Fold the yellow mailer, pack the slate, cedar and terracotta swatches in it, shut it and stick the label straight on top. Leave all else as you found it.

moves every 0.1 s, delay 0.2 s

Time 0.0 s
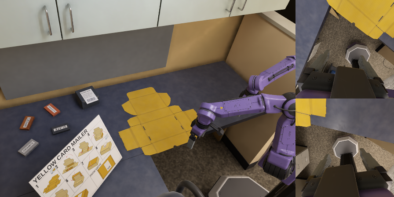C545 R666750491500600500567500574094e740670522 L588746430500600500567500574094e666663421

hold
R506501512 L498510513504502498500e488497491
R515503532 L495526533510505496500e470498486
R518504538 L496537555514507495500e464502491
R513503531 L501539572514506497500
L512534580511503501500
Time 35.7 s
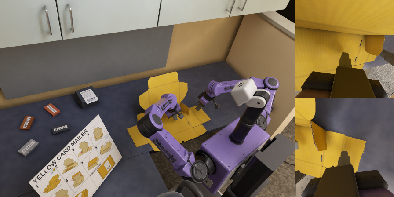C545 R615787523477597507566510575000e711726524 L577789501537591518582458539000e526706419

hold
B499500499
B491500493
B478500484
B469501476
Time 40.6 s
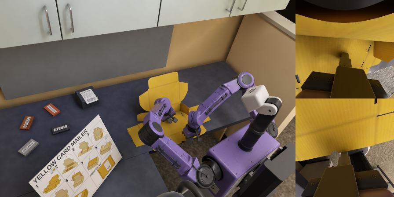C545 R594797462502600495592500540000e656705505 L570796500538590521581457540000e527714414

R496500506
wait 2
R496498506501500503500
R496496507499500505500 L502511498
R496495507497500510500
R496495507495500514500
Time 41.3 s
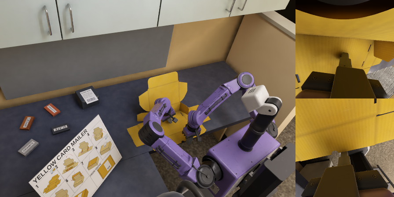C545 R594797463502600495592500540000e656705505 L570796500538590521581457540000e527714414

R496497506497495516500
R497497506502490515500e523503512
R497495506506490512500e515497504
R497492507509493509500
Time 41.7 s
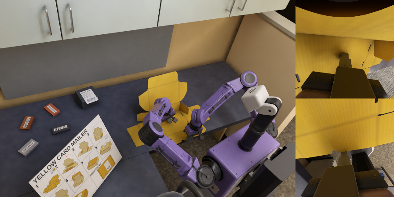C545 R594796463491599491591512540000e662706509 L569796500537590521581457540000e527714414

R496488508510497507500
R495486509510499506500
R494484512510500506500
R495483515510500506500
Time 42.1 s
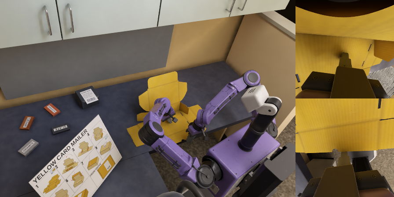C545 R594794463481598496585518549000e666704509 L569796500537590521581457540000e527714415

R498480523509501507500
R502478530507503508500e532492503 L502511498
R504479538504505510500 L501511498
R505483543501506512500 L501511499
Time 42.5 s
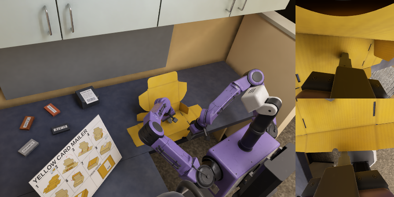C545 R593790465477597503584518551000e668699506 L569796500537590521581457540000e527714415

R502489546499505514500
R498496546499503514500
R493504546499502512500e534526518 L501510498
R489511543498500508500e521528517 L501509498
